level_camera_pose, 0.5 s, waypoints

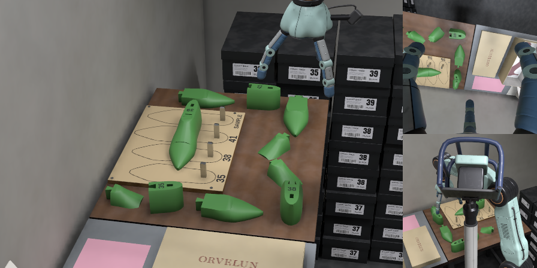R 174 638 1157, 0 100 0, -53 0 -85, 142, tips 0 -82 147, 71 41 147, -71 41 147. Base. Camera 1858, -2 56 83, 100 4 0
R543659539500600500447500415142t500500500i500500500m500500500 B500500500

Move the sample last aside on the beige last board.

R543660540500600500447500415142 B622503599
